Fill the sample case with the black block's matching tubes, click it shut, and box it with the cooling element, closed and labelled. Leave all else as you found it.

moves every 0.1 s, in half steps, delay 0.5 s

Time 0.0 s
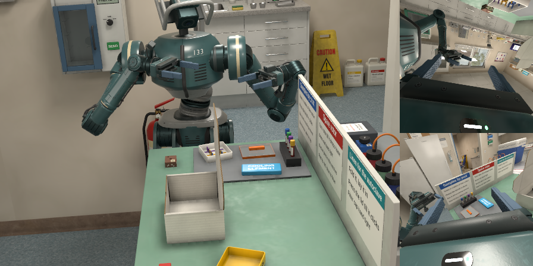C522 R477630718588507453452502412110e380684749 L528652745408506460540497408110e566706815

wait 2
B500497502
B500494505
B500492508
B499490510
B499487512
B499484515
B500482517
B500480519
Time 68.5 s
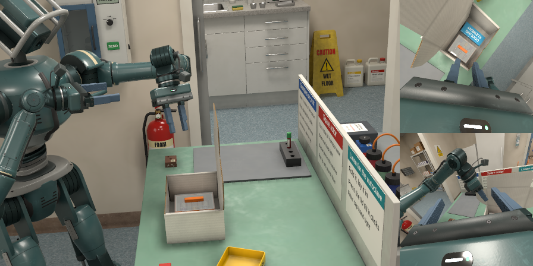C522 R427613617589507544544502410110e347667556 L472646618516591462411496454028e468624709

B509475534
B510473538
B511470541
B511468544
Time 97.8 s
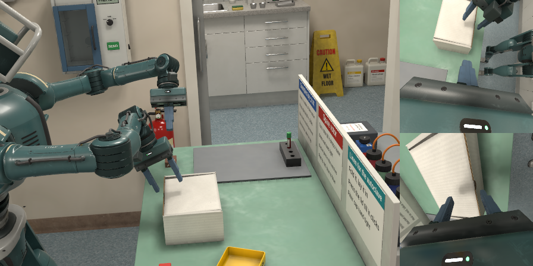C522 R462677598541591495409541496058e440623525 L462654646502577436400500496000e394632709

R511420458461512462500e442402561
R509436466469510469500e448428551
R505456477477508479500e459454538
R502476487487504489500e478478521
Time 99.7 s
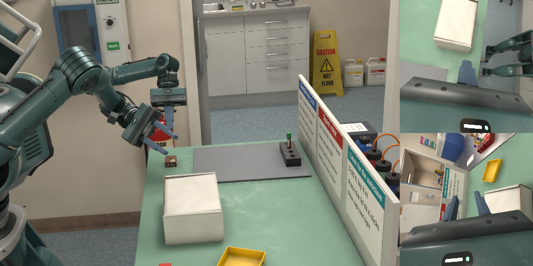C522 R468641580574535443443577473038e422580549 L462654647502577436400500496000e394632711

B501519498
B501521498
B501523497
B501524497
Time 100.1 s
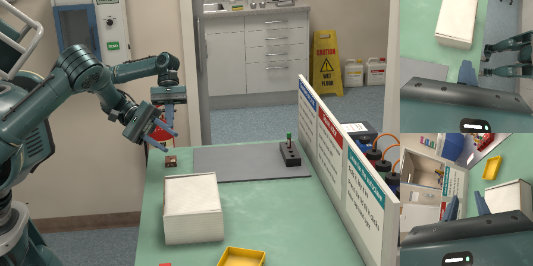C522 R467641585574535443443577473038e422580554 L462654652502577436400500497000e395632716

B501526497
B501528497
B501529497
B501530497
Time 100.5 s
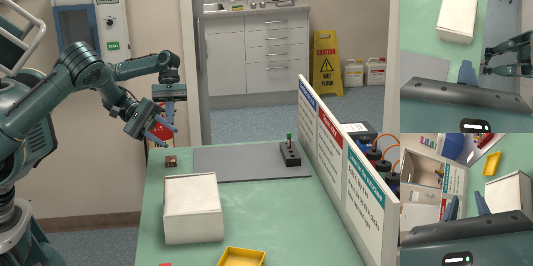C522 R467641593574535442443577473038e422580562 L462654660502577436400500497000e395632724

B501531497
B501533496
B501534496
B501535496
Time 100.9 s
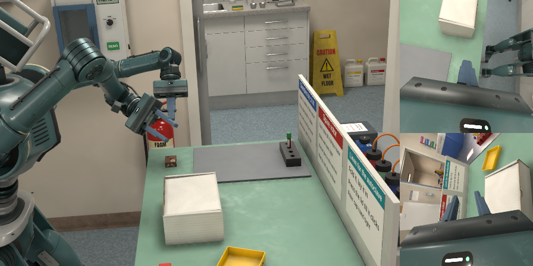C522 R467641603573535442442577474038e421580573 L463654670501577436400500498000e396632735

B501536496
B501537496
B501538496
B501538496
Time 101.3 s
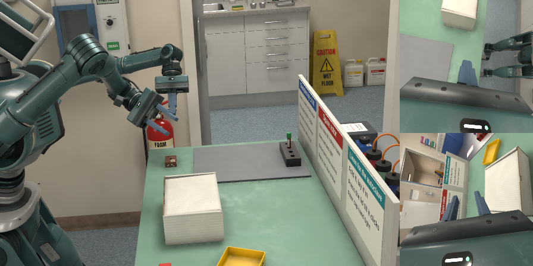C522 R466641615573535441442577474038e420580586 L463654682500577436400500499000e397632748

B501539496
B501539496
B502539495
B502540495
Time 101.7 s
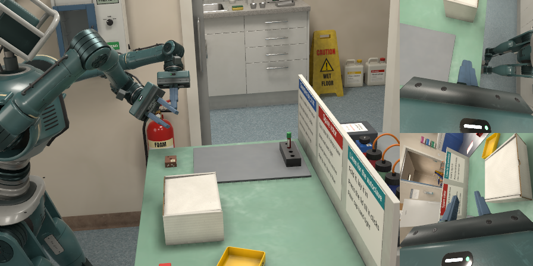C522 R466641630572535440442577475038e419580601 L463654697500577436400500500000e398632763

B501540496
B501540496
B501540495
B502540495
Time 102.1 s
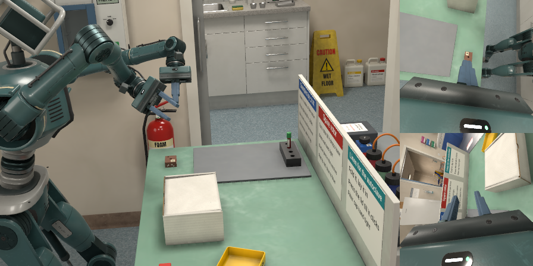C522 R466641646571535439441577476038e419580617 L464654713499577436400500502000e400632780

B502540496
B501540496
B501539496
B501538496
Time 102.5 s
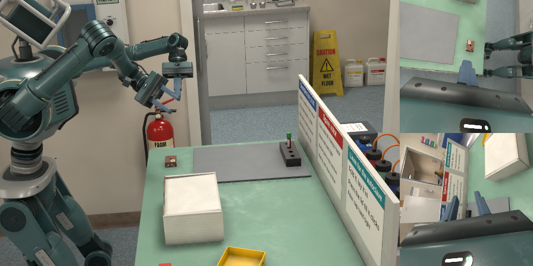C522 R466641662570535438441577477038e419580634 L465654729498577436400500503000e402632797

B501537496
B501537495
B501536496
B501535496
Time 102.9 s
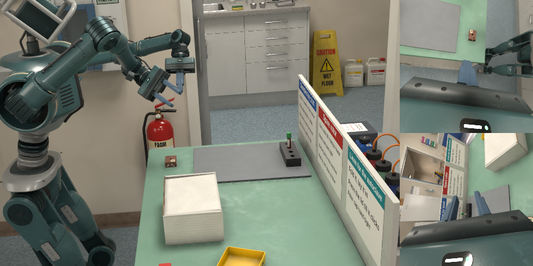C522 R466641678569535437441577477038e419580650 L466654745497577436400500504000e404632814

B501534496
R500500500 B502534496
B501532497
B501531497
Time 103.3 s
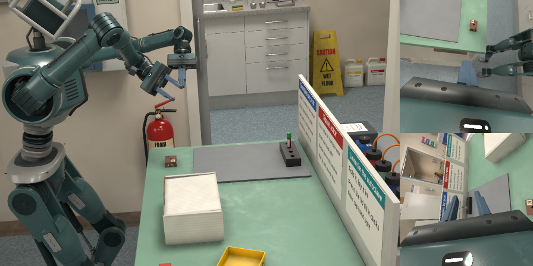C522 R466641693569535436440577478038e419580666 L468654760496577436400500506000e406632830

B501529497
B501528497
B501526497
B501525497
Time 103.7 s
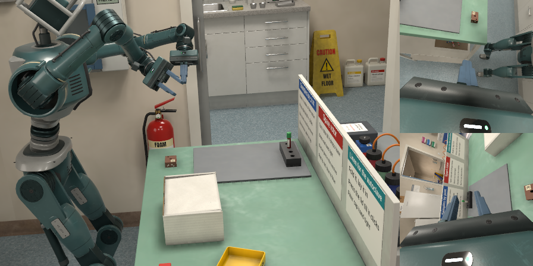C522 R467641707568535435440577479038e419580680 L469654773495577436400500507000e408632844

B501523497
B500522498
B500520498
B501518498
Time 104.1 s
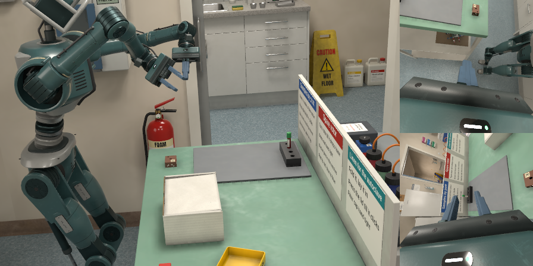C522 R468641719567535435440577479038e419580693 L470654786495577436400500508000e410632857

B501516498
B500514498
B500512499
B500510499
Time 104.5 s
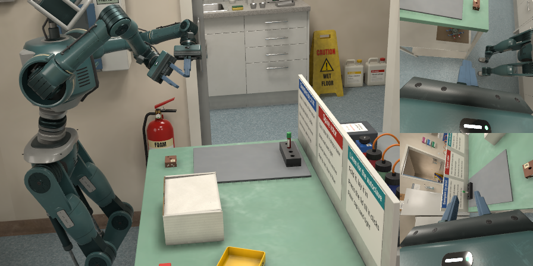C522 R468641728567535434440577480038e420580703 L472654795494577436400500509000e412632867

B501509499
B501507499
B500504500
B500502500
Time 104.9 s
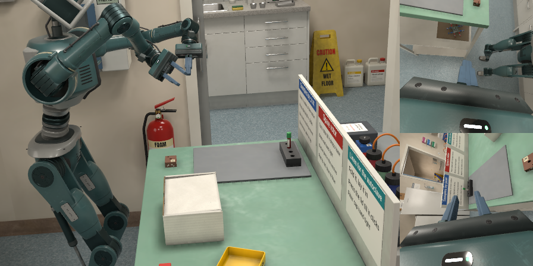C522 R469641735566535434440577480038e420580710 L473655801494577436400500509000e413632873

hold
B502502498
B505505496
B508508495
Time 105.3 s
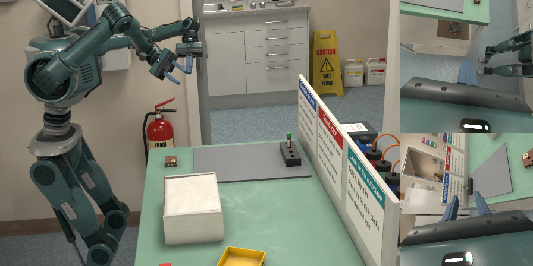C522 R469641738566535433440577481038e420580713 L473654805494577436400500510000e414632877

B510510494
B512512492
B515514489
B518517488
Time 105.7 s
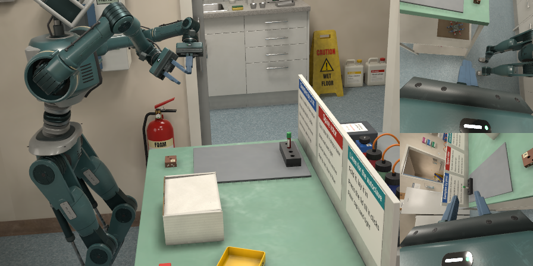C522 R469641739566535433440577481038e421580714 L473654805494577436400500510000e415632878

B520519487
B522521485
B525523483
B527526482
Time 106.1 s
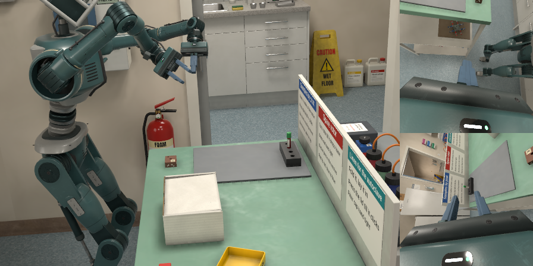C522 R473641740565535432439577482038e424580716 L479654807492577436401500512000e421632880

B529528481
B530529479
B532530478
B534531477
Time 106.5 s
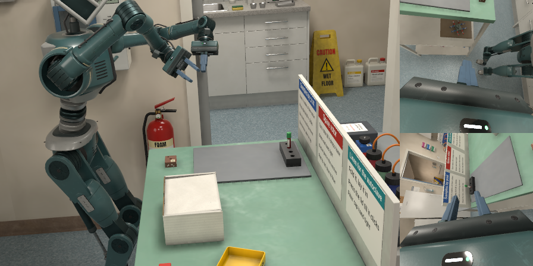C522 R482641743562535430439577484038e431580721 L490654809490577437401500516000e435632885

B536533477
B537535476
B538536475
B539536473
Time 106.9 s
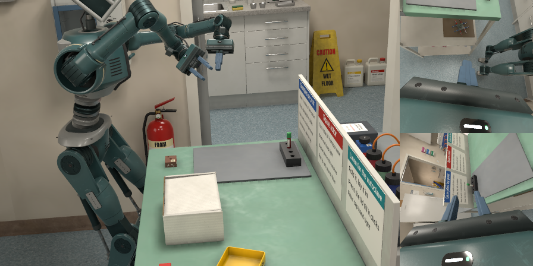C522 R494641746558535426438577488038e442580727 L506654812486577437402500522000e456632891

B539536473
B540537473
B541538473
B542539472
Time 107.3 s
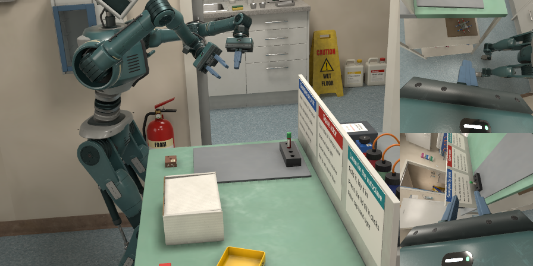C522 R509641749552535422437577493038e456580734 L526654814482577438404500529000e482632896

B541539472
B541539473
B541538473
B541538473
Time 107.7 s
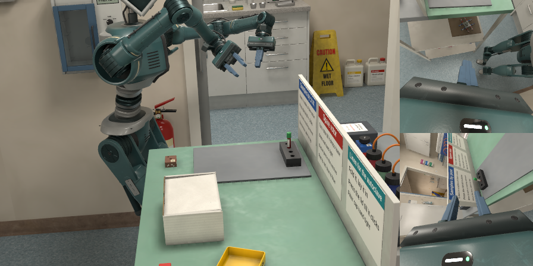C522 R526641751545535418437577498038e472580740 L548654814477577440407500536000e511632899

B540537473
B540537473
B539536474
B537535475
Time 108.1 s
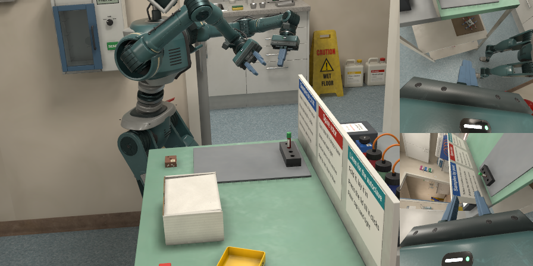C522 R544641751538535414437577503038e490580745 L571654813471577442410500544000e542632901

B536533476
B535532477
B533531478
B531530479
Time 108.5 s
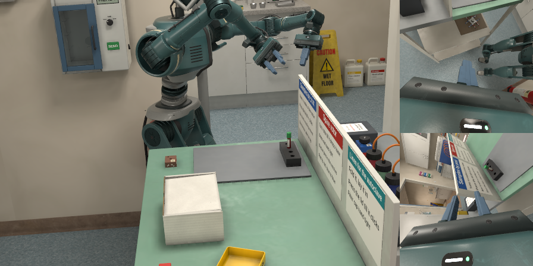C522 R562641750531535412437577508038e507580749 L594654809467577445414500552000e572632900

B530528480
B528526481
B526524482
B523523484
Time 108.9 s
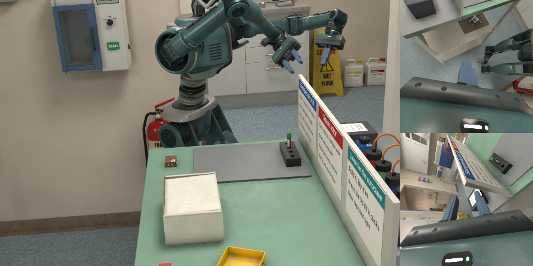C522 R577641748524535409438577513038e523580751 L614654804463577448418500558000e599632896

B521521486
B519518487
B517515489
B514513491
